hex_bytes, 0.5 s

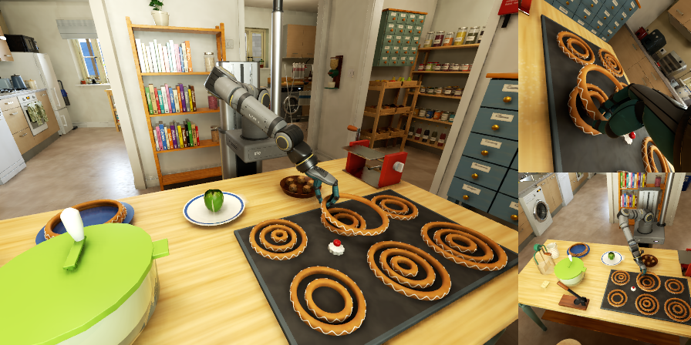R 193 361 589, 5 100 -2, 88 -6 -46, 8, tips 13 29 104, 18 49 105, 3 50 105. Base. Camera 433, 0 41 91, 100 1 0

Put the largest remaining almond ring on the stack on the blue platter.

5CB5B757979F7A7B0AFFF800800800800800800800800800800800800
